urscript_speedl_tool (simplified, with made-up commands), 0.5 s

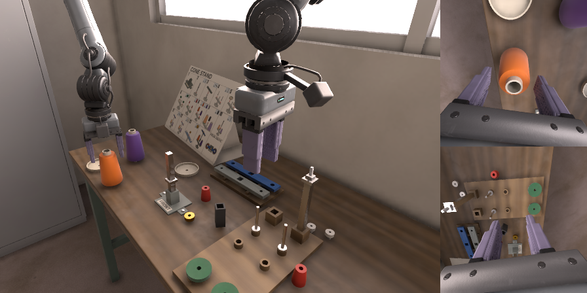R 70 235 412, 0 100 0, -66 0 -75, 42. L -342 425 761, -1 100 0, 91 0 42, 72. Base. Camera 528, 0 46 89, 100 -1 0

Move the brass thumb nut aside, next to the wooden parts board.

right: speedl(in_tool([-0.187, -0.027, 0.086, 0.00, 0.00, 0.11]), a=5)
right: rq_move(142)
left: speedl(in_tool([0.074, 0.013, -0.157, 0.00, 0.00, -0.03]), a=5)
left: rq_move(0)
set_base([0.000, 0.000, 0.000])
